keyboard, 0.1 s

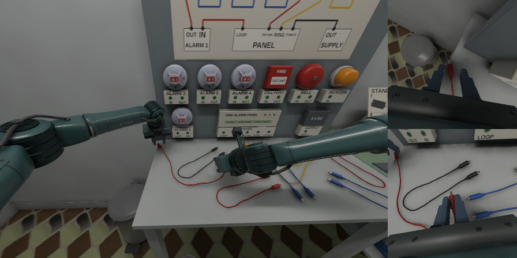R 99 368 369, -26 71 66, 93 1 36, 12. L -168 392 525, -11 93 36, 96 1 29, 34. Base. Head -2 31. Camera 425, 0 52 85, 100 0 0

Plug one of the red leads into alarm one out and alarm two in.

R> x11 L> a1 f5 e3 x19
